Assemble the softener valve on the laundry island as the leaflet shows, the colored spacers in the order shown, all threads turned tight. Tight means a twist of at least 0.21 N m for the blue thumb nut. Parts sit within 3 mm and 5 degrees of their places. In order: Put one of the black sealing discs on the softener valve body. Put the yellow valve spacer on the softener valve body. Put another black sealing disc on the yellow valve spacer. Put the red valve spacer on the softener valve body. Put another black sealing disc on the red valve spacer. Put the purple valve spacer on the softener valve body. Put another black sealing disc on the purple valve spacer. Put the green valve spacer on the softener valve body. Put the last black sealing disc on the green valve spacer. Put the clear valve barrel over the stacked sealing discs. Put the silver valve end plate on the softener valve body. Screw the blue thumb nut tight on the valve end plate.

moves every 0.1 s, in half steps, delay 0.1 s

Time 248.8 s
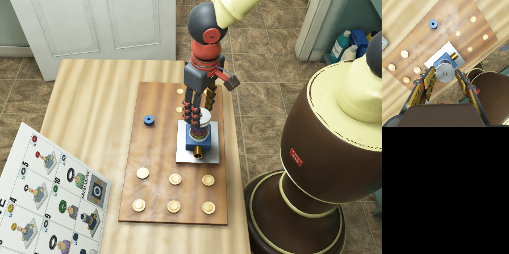C553 R510672392500600500564500577058e590536405

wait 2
R503498501
hold
R503498501
R500498500
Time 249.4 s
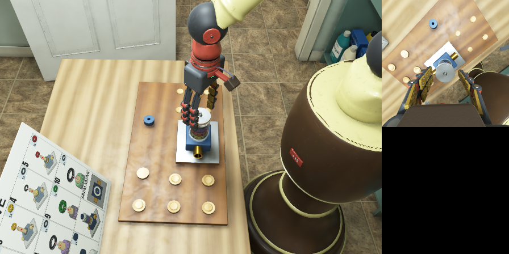C553 R510672392500600500564500577071e590536405

hold
hold
R503498501
hold
R501484502500488500500
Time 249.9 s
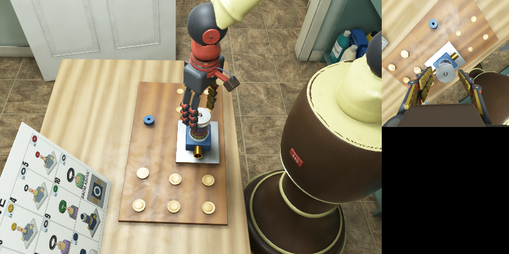C553 R510672392500600500564500577071e590536405

R497458502500468500500
R488444507500452500477
R473448517500440500500
R453468527499434498500
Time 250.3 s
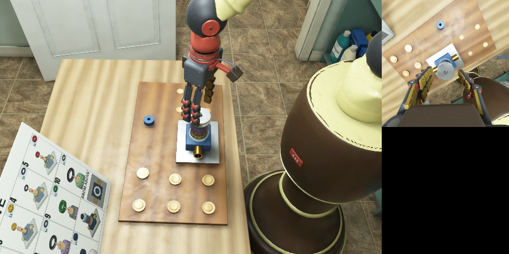C553 R509666393500600500547500588071e593534406

R434488534499434498500
R423502539500434500500
R422504542499434503500
R427506541499434503500
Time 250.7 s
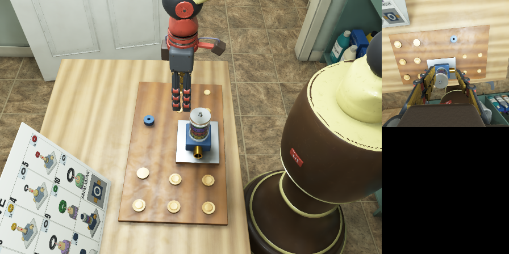C553 R496662399501600500500500600051e584537407

R432510538499432503500
R440520533501432502500
R450532526501434502500
R461544520499434503500
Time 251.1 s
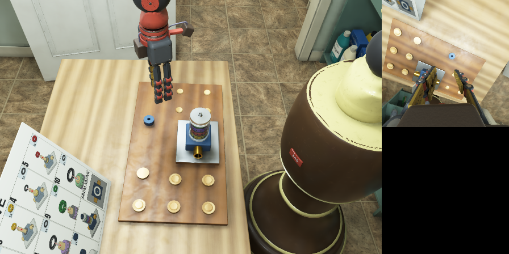C553 R481665407501600500453501588048e571543410

R471554514499432503500
R483558511499438503500
R493554504501448502500
R500538500501464502500
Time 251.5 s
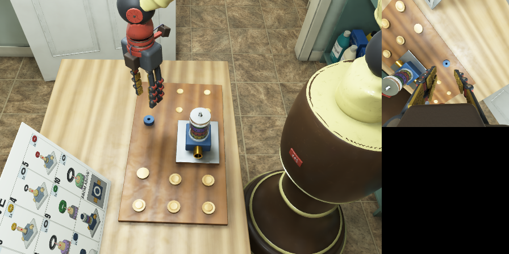C553 R473677411501600499417501556048e561550411

R502516499
hold
hold
hold
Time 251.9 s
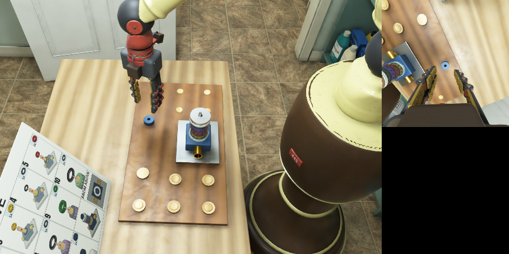C553 R473683411501600500409500542048e559553411

hold
hold
R502496496
hold
hold
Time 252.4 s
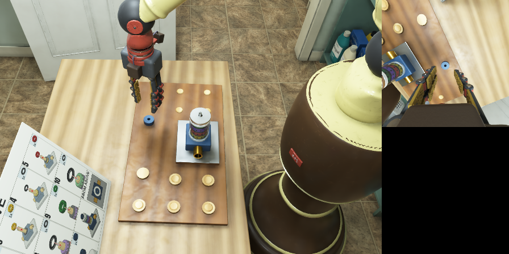C553 R473683411500600500410500543048e559553411

hold
R502514499
R502536499
R503552501
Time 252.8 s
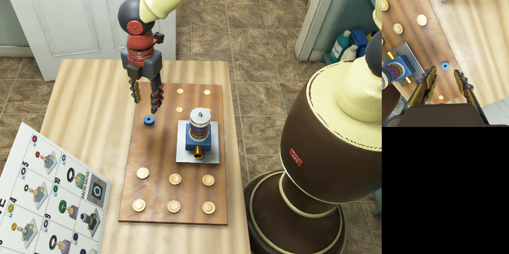C553 R473683411500600500410500543048e559553411

R503554501
R504548500
R504540500
R503534498
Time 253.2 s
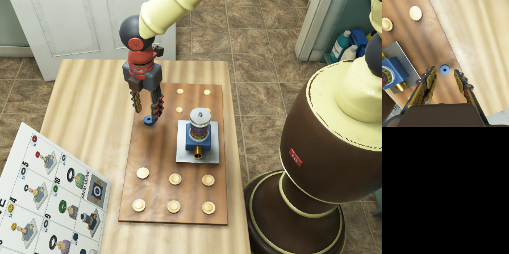C553 R472695411501600500410501543048e554559411

R503530498501500502473
R504518500
R503506501
hold
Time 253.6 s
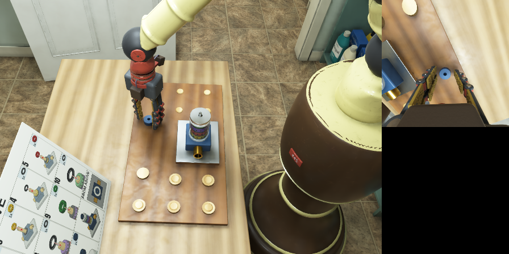C553 R473702411500600500410500543048e551562411

hold
hold
hold
hold
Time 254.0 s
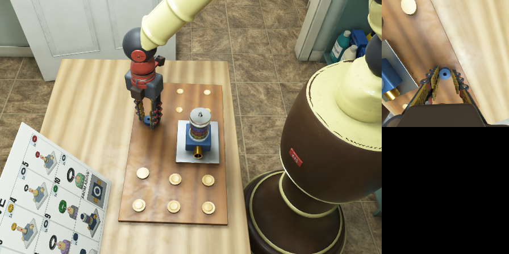C553 R473702411500600500410500543030e551562411

R503476498
R503452498
R502422499
R504408500499496498500
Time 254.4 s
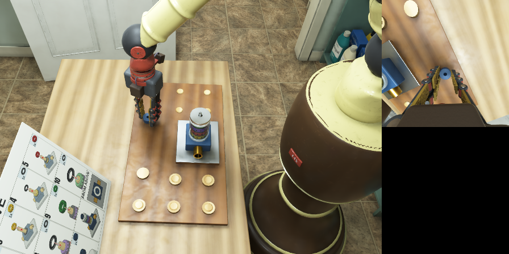C553 R472698411500600500410499543029e553560411

R503404498499476498500
R505414497500454500500
R511426495500438500500
R516434492499434498500
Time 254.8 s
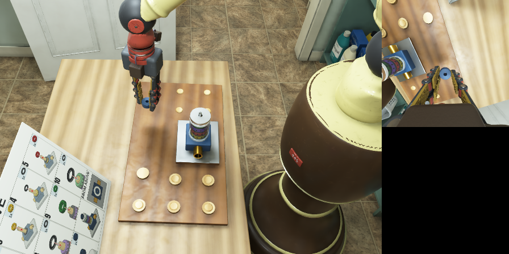C553 R473680411499600500404499527029e561551411

R525444487499432498500
R533452484500432500500
R541462479500432500500
R549470476500434500500
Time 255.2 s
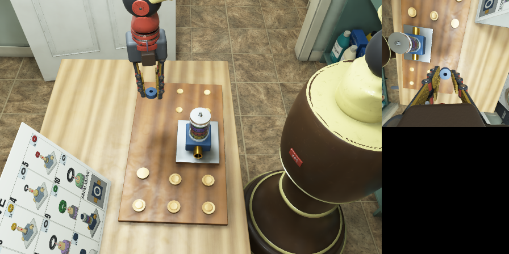C553 R477668409500600500403500477029e569545410

R556480472499434498500
R561486469499432498500
R566492466499432498500
R572496464500432500500
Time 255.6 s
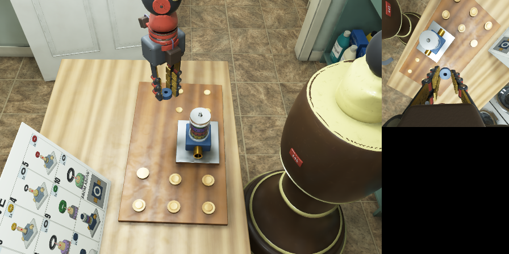C553 R488664403500600500425500434029e578539408

R575500465499434498500
R572500464499434498500
R564500470499442498500
R551500475499452498500
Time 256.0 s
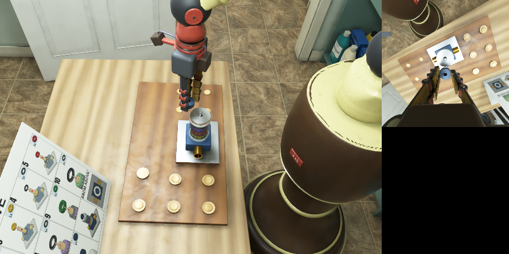C553 R503664395500600501466500406029e589535406

R529498486499472498500
hold
hold
R502498503
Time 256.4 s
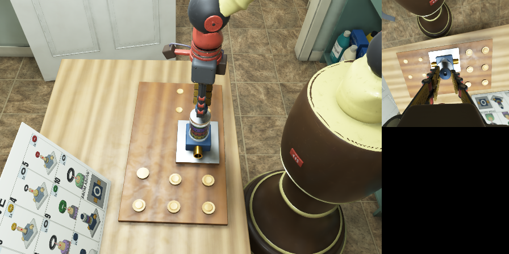C553 R510664392500600501488501401029e594534405

R504498502
R503502501
R503504501
R501506502
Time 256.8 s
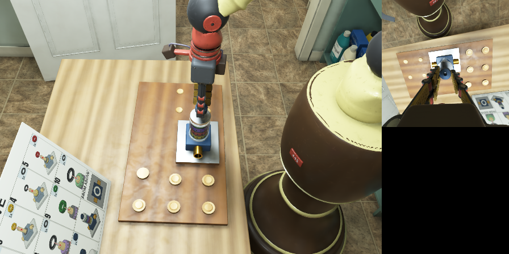C553 R510665392500600500488500401029e594534406

R501506502
R501506502
R503506501
R504508500
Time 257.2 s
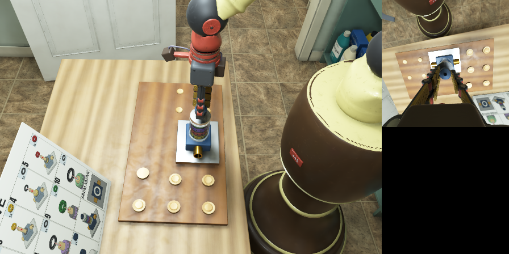C553 R510666392500600500488500401029e593534405

R504510500
R503498501
hold
hold
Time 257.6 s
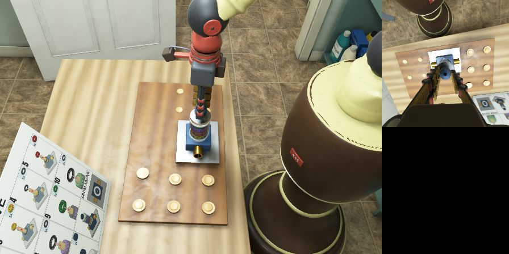C553 R510667392500600501488501401029e593534405

hold
hold
hold
R503496498
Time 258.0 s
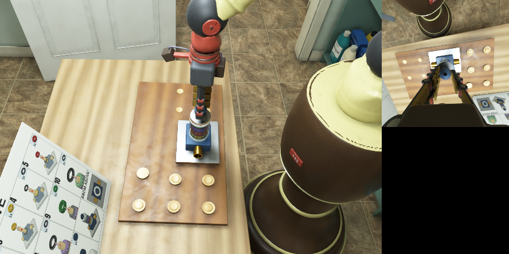C553 R510667392500600500488500401029e593534405

R503498498
R503502498
R504504500
R504504500
hold
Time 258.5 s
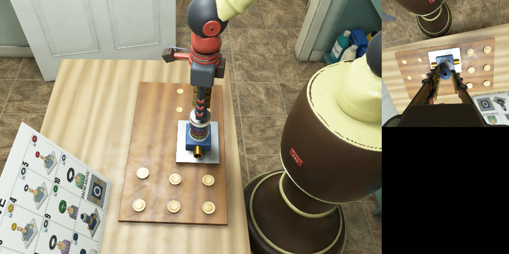C553 R510667392500600501488501401029e593534405

R503500498
R503500498
R503502498
hold
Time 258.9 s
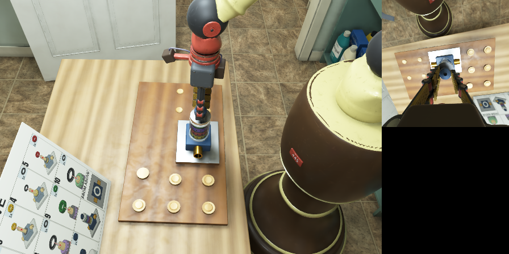C553 R510668392500600501488501401029e592535405

hold
hold
R504502500
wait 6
R502502499
R503502501
R504502502
R506502501
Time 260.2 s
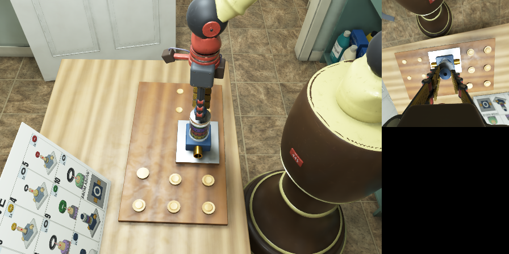C553 R510668392500600500488500401029e592535405

hold
hold
R507502500
R508502497
hold
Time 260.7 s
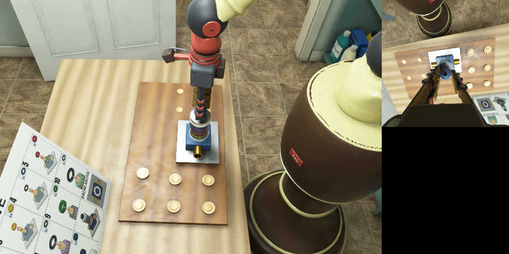C553 R510668392500600500488500401029e592535405

R506502499
R505504497
R504504495
R504502495
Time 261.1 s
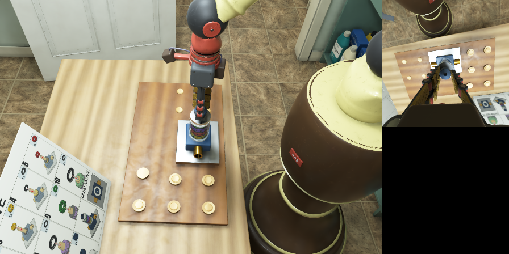C553 R510668392500600501488501401029e592535405

R502502496
R501502497
hold
R499502498
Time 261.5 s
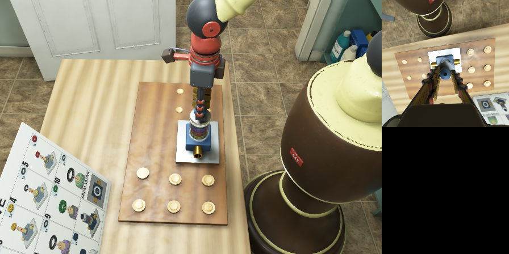C553 R510668392500600501488501401029e592535405

R500502500
R499502503498500501500
hold
R501502502
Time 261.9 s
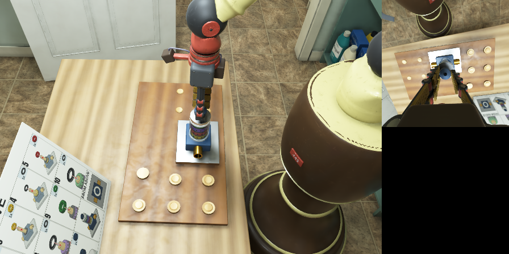C553 R510668392500600500488500401029e592535405

R502500503
R503500505
hold
R506502506
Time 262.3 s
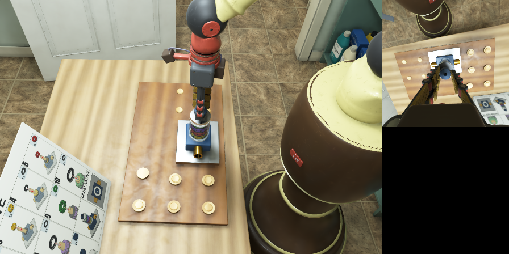C553 R510668392500600500488500401029e592535405

R508502505
R509502504
hold
R511502503
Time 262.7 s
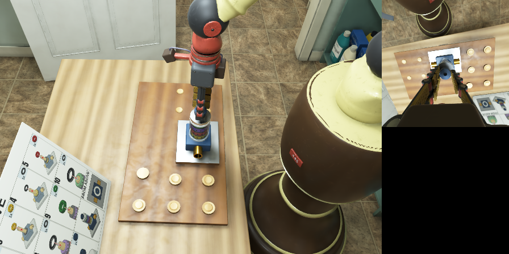C553 R510668392499600500488500401029e593534406

R512502500
R509504499
hold
R504504500
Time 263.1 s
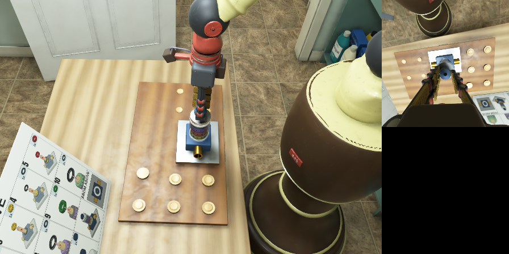C553 R510668392499600500488500401029e593534406

R502504499
R500504500
hold
R498504501
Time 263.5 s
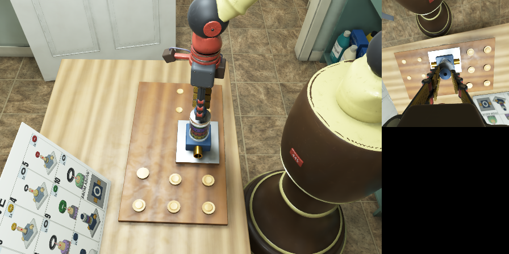C553 R510668392499600500488500401029e592535405

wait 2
R500502500
hold
R496502498
hold
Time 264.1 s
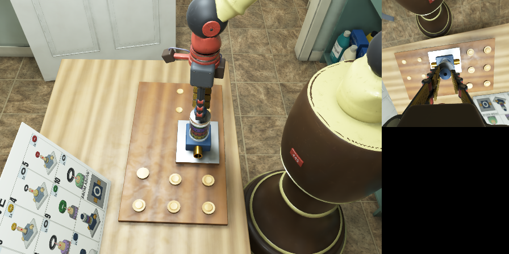C553 R510668392500600500488500401029e592535405

R494500499
R501498502500500500500
hold
hold
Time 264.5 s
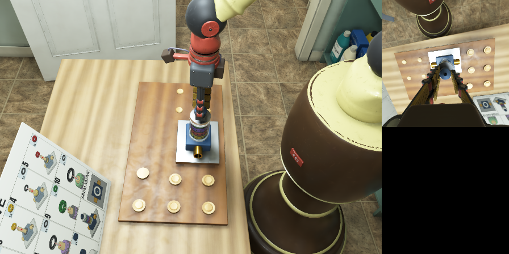C553 R510668392500600500488500401029e591535405

hold
hold
R500498500501544502500
R500498500501590502500
R500498500501610502500
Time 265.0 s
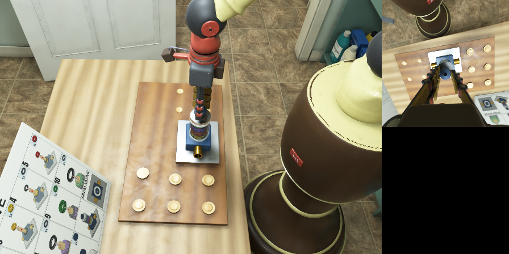C553 R510668392500600500477500403029e592535405

R500498500501612502500
R500498500501612502500
R500498500503612501500
R500498500502612499500
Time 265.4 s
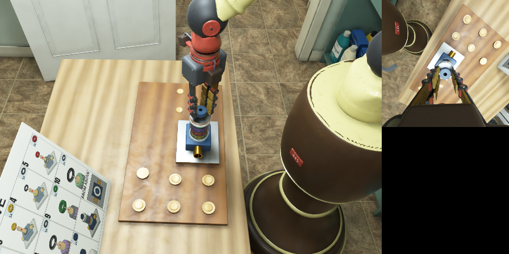C553 R510668392500600500414500450029e592535406

R500498500500612500500
R499498498500612500500
R499498498500612500500
R499498498500612500500
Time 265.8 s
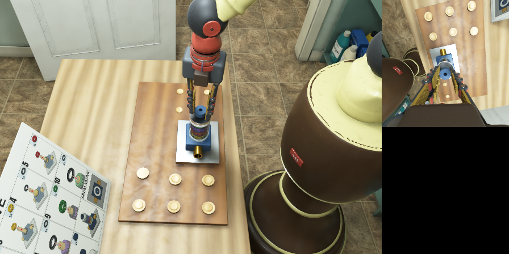C553 R510668393500600500404500528029e592535405

R499498498501612502500
R499498498501612502500
R499498498501612502500
R499498498501612502500
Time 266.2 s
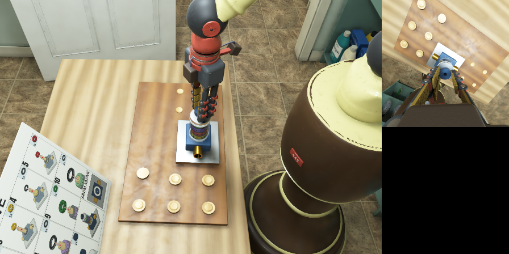C553 R510668392500600500454500589029e592535405

R497498499501612502500
R497498499501612502500
R497498499501612502500
R497498499503612501500
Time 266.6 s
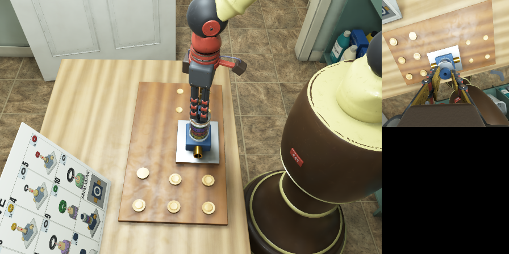C553 R510668392500600499533501594029e592535405

R497498499503612501500
R498498501503612501500
R498498501503612501500
R498498501502612499500
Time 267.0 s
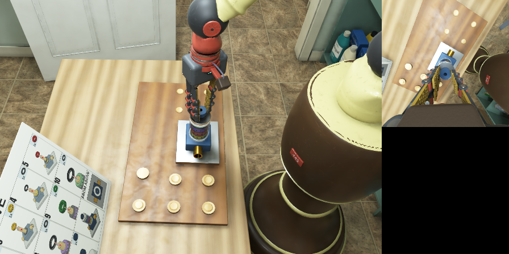C553 R510668392500600500591500541029e592535405

R498498501500612500500
R498498501500612500500
R498498501500612500500
R498498501500612500500
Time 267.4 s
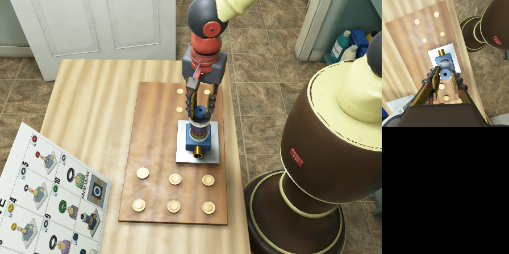C553 R510668392500600500592500462029e592535405

R499498503500606500512
R501498502501578502500
hold
R501498502500472500500
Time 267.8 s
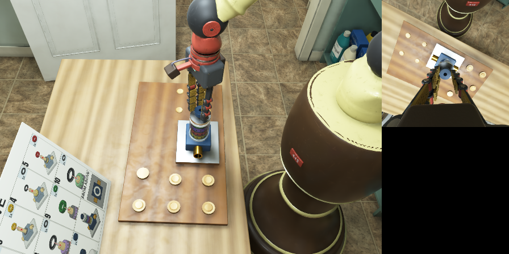C553 R510668392499600500545500410029e592535405

R501496502500420500500
R501496502500394500500
R503496501500388500500
R503498501500388500500
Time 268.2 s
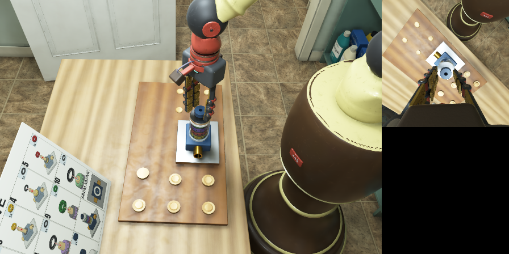C553 R509668392499600500579501438041e592535405

R503498501500388500500
R503498501499388498500
R503496501499388498500
R501496502500390500500
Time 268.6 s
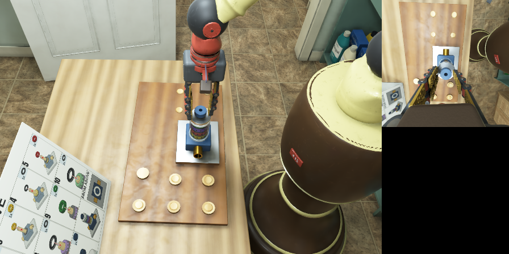C553 R510668392500600500599500516041e592535405

R501496502498390501500
R503498501500388500500
R504498502500388500500
R503498501500388500500
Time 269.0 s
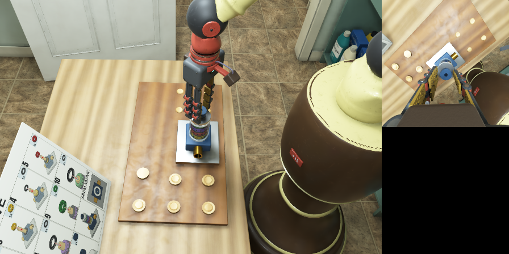C553 R509668392499600500556500583041e592535405

R501496502499388498500
R501496502500388500500
R501498502500390500500
R503498501500390500500
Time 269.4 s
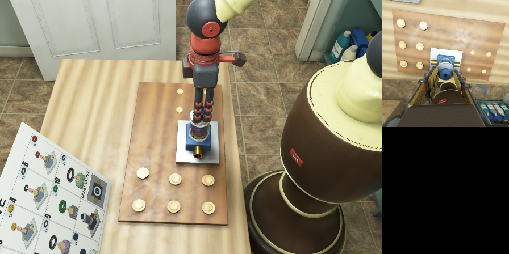C553 R509668392500600500477500597041e592535405

R503496501500388500500
R503496501498388501500
R501498502497388499500
R501498502499388498500
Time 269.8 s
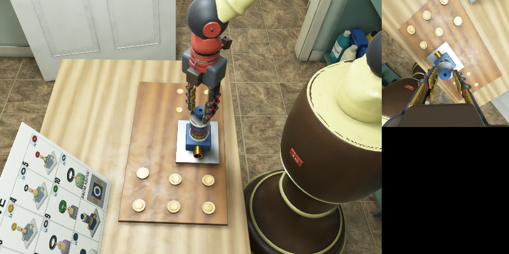C553 R510668392499600500413499550041e592535405

R501498502500388500500
R503496501500390500500
R503496501498390501500
R502496499498388501500
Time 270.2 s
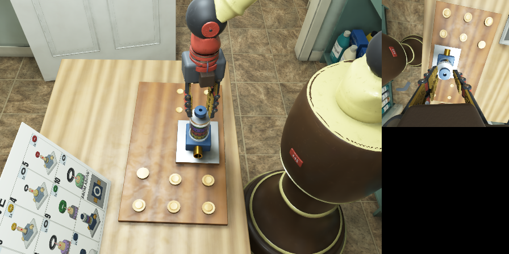C553 R510668392500600500404500471041e592535405

R503498501500388500500
R503498501500388500500
R501498502498394501485
R501496502498424501500
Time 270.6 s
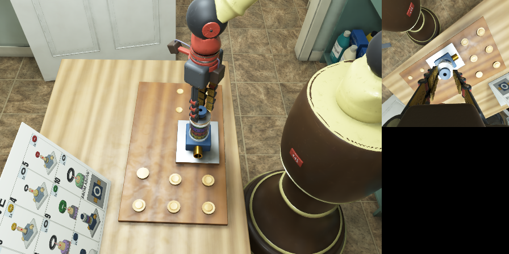C553 R510668392500600500456500410041e592535405

R503496501500460500500
R503496501500484500500
hold
hold
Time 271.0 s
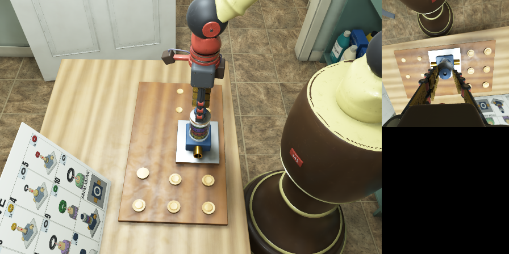C553 R510668392500600500493500400036e592535405

hold
R503498501500500500494
hold
hold
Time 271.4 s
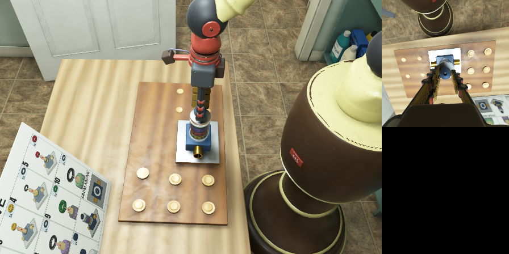C553 R509668392500600500493500400030e592535405

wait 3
R504498502
hold
hold
R504498502500546500500
R504500502500592500500
R503500501500610500500
